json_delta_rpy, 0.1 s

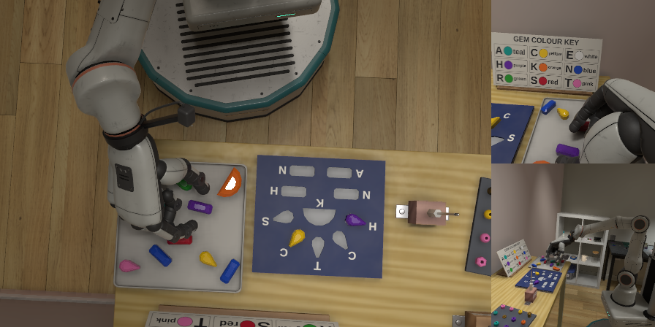R 572 -130 51, 23 46 -86, 90 -43 0, 26, tips 22 34 177, 22 100 178, 9 62 105, -14 57 94, -30 55 84. Base. Camera 579 -42 1011, -7 1 -100, 15 99 0

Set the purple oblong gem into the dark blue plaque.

{"arm": {"position": {"x": 0.3, "y": -0.2, "z": -0.6}, "rotation": {"roll": 0.2, "pitch": -0.1, "yaw": -0.2}, "grip": 0.18, "thumb": {"thumb_x": 0.8, "thumb_y": 2.1, "thumb_z": 0.0}, "index": {"index_x": 0.1, "index_y": -2.0, "index_z": 0.0}}}
